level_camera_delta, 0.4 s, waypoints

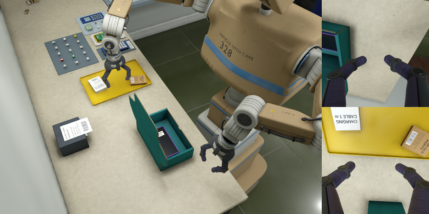R -181 958 922, 1 100 0, 87 -1 50, 76, tips 0 -46 146, 0 46 146. L 187 920 487, -22 98 -1, 63 14 -77, 32, tips 0 25 146, 0 -24 146. Base. Camera 1053, 1 78 63, 100 -2 0

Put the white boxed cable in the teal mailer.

R387512556500497501501t500500500i500500500 L500500500500500500501t500500500i500500500
